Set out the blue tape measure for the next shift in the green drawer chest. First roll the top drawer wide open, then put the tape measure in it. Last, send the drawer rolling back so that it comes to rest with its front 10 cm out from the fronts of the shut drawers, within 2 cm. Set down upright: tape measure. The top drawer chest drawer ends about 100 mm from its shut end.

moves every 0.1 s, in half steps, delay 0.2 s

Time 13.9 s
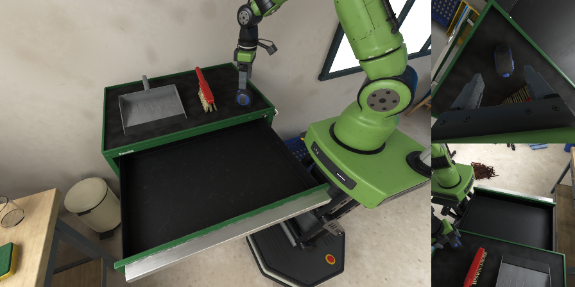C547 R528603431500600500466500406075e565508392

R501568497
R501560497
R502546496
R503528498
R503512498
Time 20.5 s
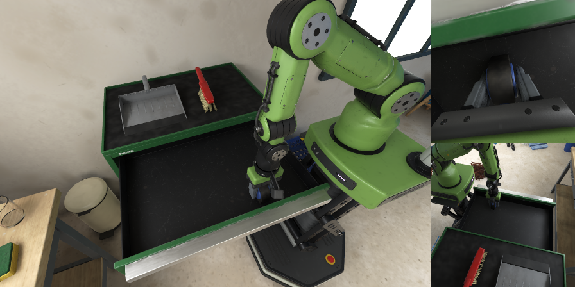C547 R533651337500600500406500467047e537528345

R505464497
R505436490
R508412481
R515408463
R524420439
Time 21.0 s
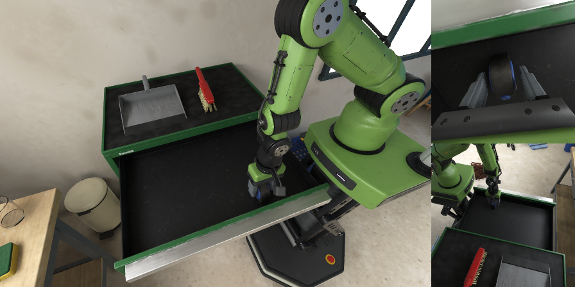C547 R534644336500600500406500467058e541522345

R533446415
R535474399e527492451
R537494391
R538502393
R532524418
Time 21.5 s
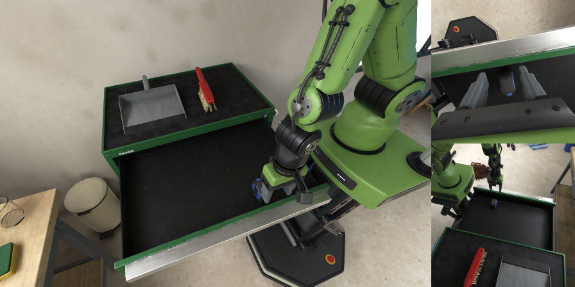C547 R540628318500600500406500467058e555509338

R517556459
R502570496
R495558515
R495534515
R499514510
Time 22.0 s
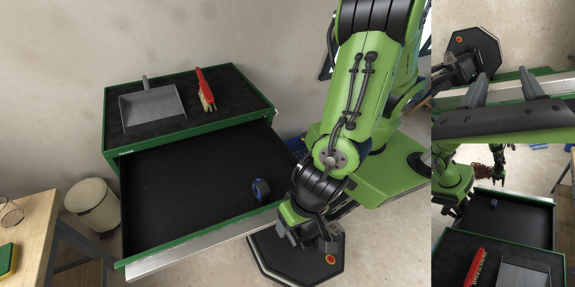C547 R546637301500600501406501467058e552519324

hold
hold
hold
R497496514
R493496530
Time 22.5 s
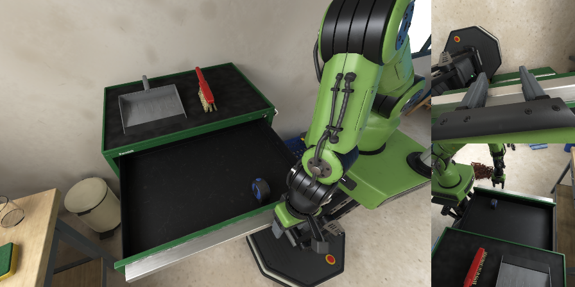C547 R545642303500600500406500467058e549522323

R481498561
R468498599
R453498643
R443498672
R430498706
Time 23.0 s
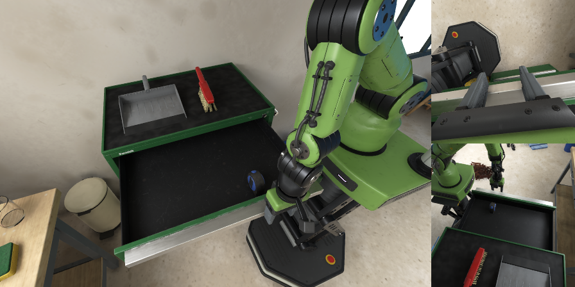C547 R541642316500600500406500467058e547521330

R430498713
R452498653
R484498566
hold
R502498496
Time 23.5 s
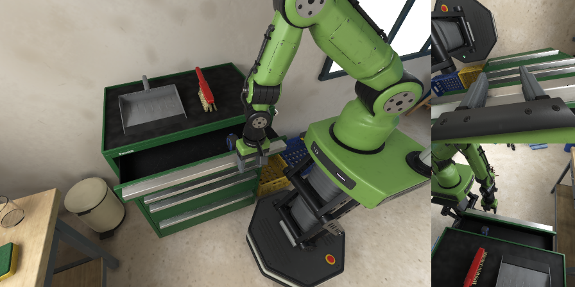C547 R526642358500600500406500467058e541520361

hold
R501496502500500500536
R504482491
R510464478
R515438463
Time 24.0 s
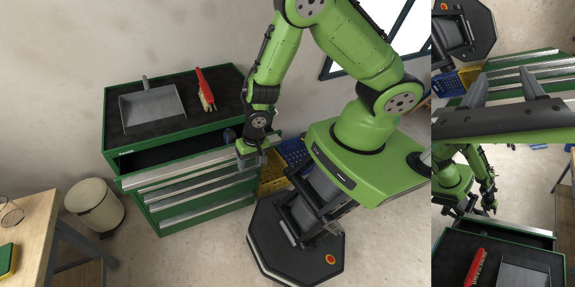C547 R526642357500600500406500467058e541520361

R517416459
R514400466
R511392475
R509392483
R506400487
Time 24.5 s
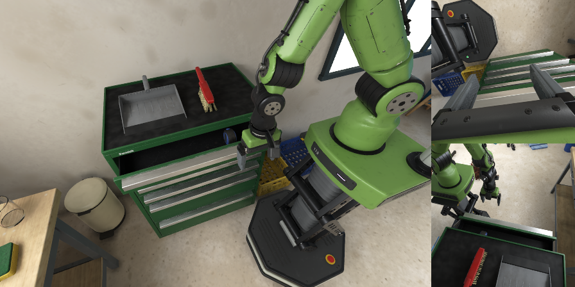C547 R529623349500600500406500467094e554507357

R505420492
R501446495
R502472499
hold
hold
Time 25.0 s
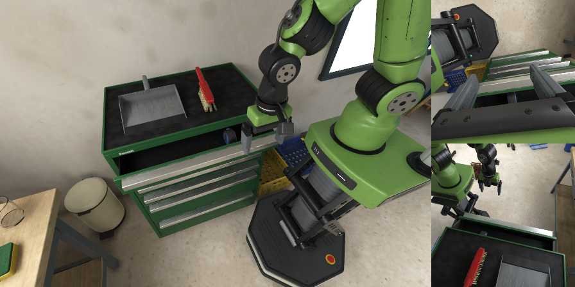C547 R530603346500600500406500467094e572495356

hold
hold
R501498502
hold
hold
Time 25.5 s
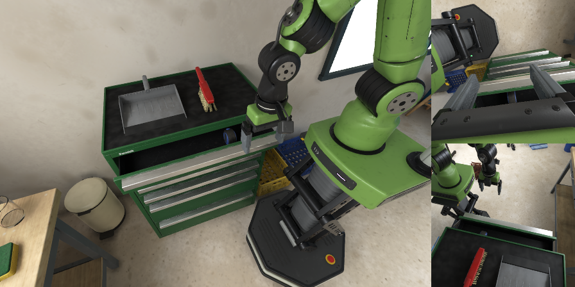C547 R530602346500600500406500467094e573495356

hold
hold
hold
hold
hold
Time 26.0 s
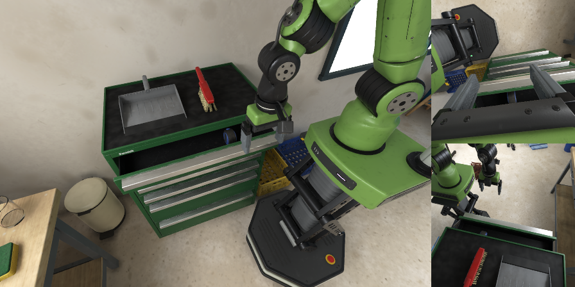C547 R530602346500600500406500467094e573495356

done
